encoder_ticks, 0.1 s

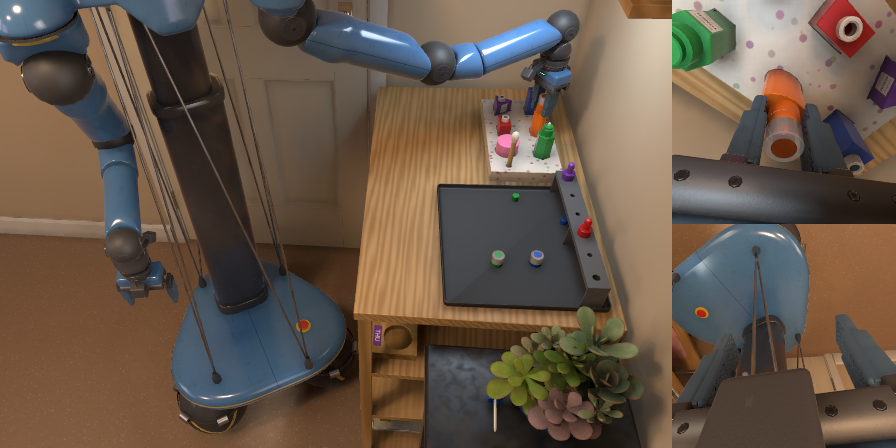R joints 8 -42 128 0 -94 12, 147 -228 725, -14 3 -99, -35 -94 2, 94. L joints 83 56 45 0 -101 6, 160 846 934, 0 1 -100, -100 2 0, 33. Torso joints 637. Base. Camera 1098 -107 1821, -65 25 -72, 40 91 -5
2139,1571,3503,2049,979,2190,94,2990,2683,2565,2048,897,2119,33,637,0,0,2048

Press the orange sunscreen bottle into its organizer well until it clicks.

2131,1570,3507,2049,976,2198,94,2988,2677,2569,2047,895,2120,33,636,0,0,2048
